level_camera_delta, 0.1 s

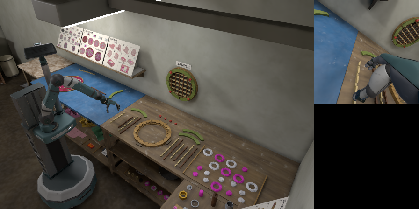R -425 1293 1686, 0 100 0, 89 0 46, 81, tips 15 -1 124, 24 94 125, 6 95 126. Base. Camera 1393, -1 59 81, 100 1 0

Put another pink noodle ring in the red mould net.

R500500500t500500500i500500500m500500500 B567500501
